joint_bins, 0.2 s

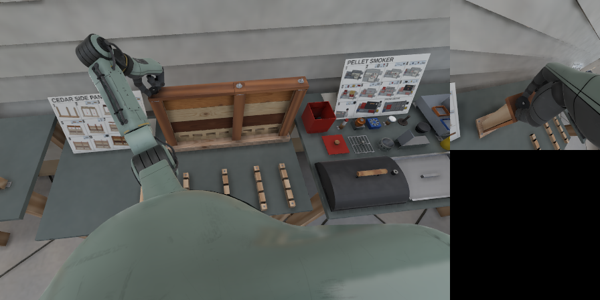R joints -8 44 78 -37 -106 59, 763 -25 1091, 1 0 -100, 38 -92 0, 15, tips 19 32 148, 20 79 150, 8 54 76, -13 51 67. Torso joints 725. Base. Head -24 60. Camera 93 -27 1688, 46 -20 -87, -40 -92 0

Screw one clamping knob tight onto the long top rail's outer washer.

128 128 128 128 128 128 4 125 107 134 125 149 135 128 128 128 128 128 128 128 128 128 128 128 128
